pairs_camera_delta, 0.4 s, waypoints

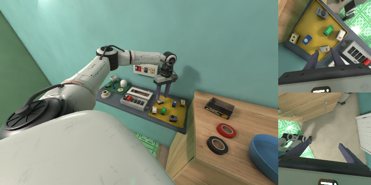R 503 443 -115, 0 79 61, 60 49 -63, 128. L 155 30 638, 0 79 61, -93 23 -30, 52. Base. Head 53 38. Camera 1342, 0 -79 -62

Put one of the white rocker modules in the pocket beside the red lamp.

R: position x=+0 y=+0 z=+0 | L: position x=+0 y=+16 z=+12 rotation rx=+0.5 ry=+0.0 rz=-0.1 | base forward=+0 left=+0 turn_left=+0.0 | head pan=-0.1 tilt=+0.0
